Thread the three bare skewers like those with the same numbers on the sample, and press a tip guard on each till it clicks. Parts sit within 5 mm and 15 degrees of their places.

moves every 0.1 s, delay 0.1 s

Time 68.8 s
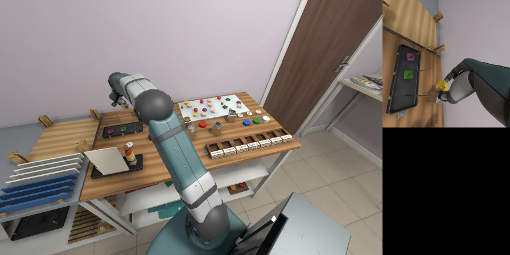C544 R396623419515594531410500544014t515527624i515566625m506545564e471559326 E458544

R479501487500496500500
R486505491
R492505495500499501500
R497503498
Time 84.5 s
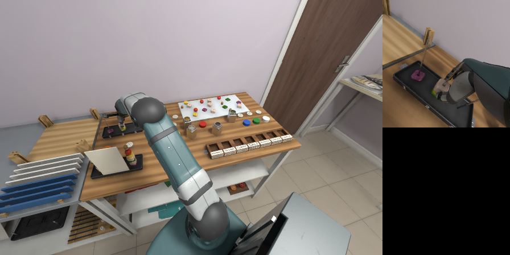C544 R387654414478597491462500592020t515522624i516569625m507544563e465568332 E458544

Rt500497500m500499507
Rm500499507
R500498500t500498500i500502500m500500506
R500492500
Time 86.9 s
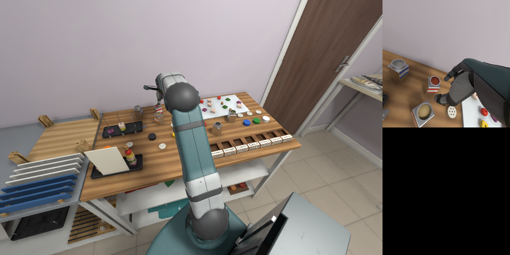C544 R449634447474596501503500600027t515517624i515576625m506543574e491559337 E458544

R549509525500509500500
R549510525500509500500
R549511525501509500500
R549513525501509500500
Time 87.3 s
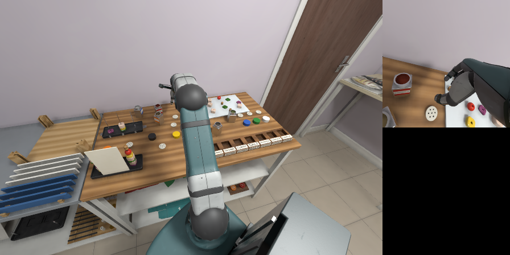C544 R469638458473596504516500599027t515517624i515576625m506543574e497564343 E458544

R548514524501508500500
R544518523500508500500
R538521520500507500500
R527522513501504500500
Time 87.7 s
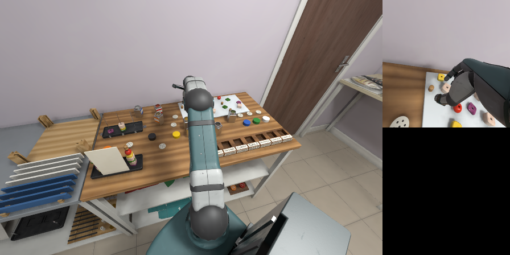C544 R485644467473596507526500596027t515517624i515576625m506543574e502570349 E458544

R516520507501502500500
R507512503
R503505501
R501501500
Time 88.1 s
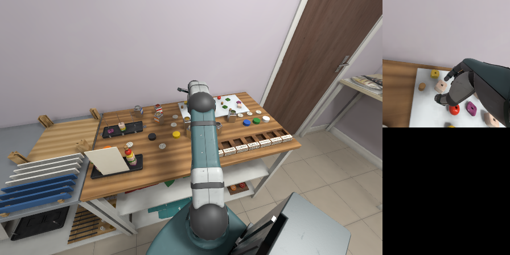C544 R491651470474596508529500596027t515517624i515576625m506543574e504575352 E458544

hold
hold
R501498504
R502497508500501500500
R503506511
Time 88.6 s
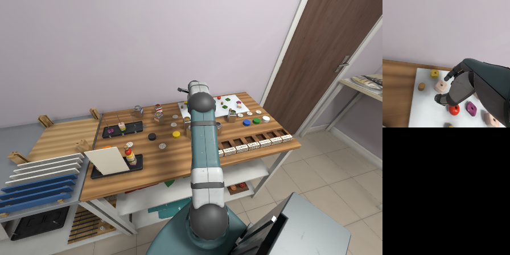C544 R491651471474596509529500596027t515517624i515576625m506543574e504576353 E458544

R503516511t500505500i500495500
R502521507
R500520502i500495500
R500513500500500500500t500504500i500495500
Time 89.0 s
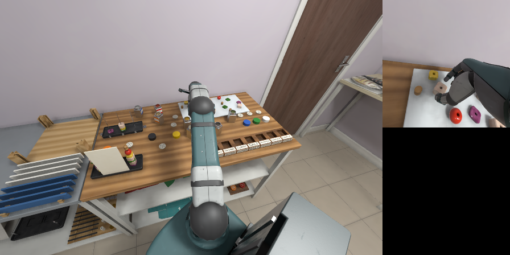C544 R492657474474596508530500595022t515520624i515572625m507543574e505582356 E458544

R500506500i500495500
Rt500503500i500495500
Rt500499500i500499500
Rt500504499i500496499m500500499
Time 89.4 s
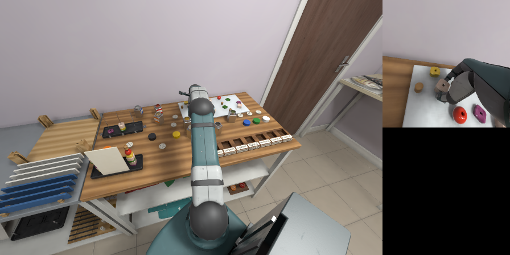C544 R492660475474596508530500595017t515523624i515568626m507543574e505584357 E458544

Rt500508499i500493498m500500497
Rt501509498i501492498
Rt500509498i501492498m500500497
R500499500i501491498m500500497
R500492500m500500497
R498483499m500500497
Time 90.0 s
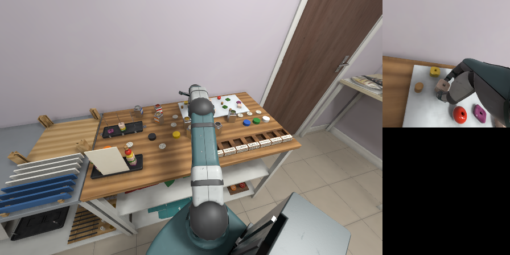C544 R492660474474596508530500595014t515525624i515566625m507543570e505584357 E458544

R491471495500499500500t501508499m500500497
R482462491500497500500
R470463484500495500500m500500497
R460470479500494500500
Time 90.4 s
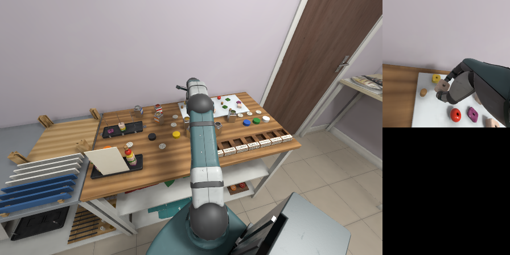C544 R487647472473596508527500596015t515525624i515566625m507543566e503578354 E458544

R454478477500493500500
R452482476499492500500m500501498
R451486475499492500500
R450488474500492500500
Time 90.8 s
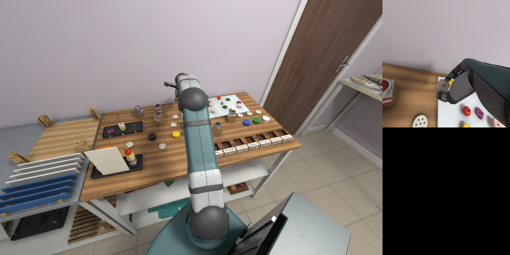C544 R468638462473596505517500599015t515525624i515566625m507544564e497568347 E458544

R449490474500492500500
R449490475500492500500
R449491475499491500500
R449491474500491500500
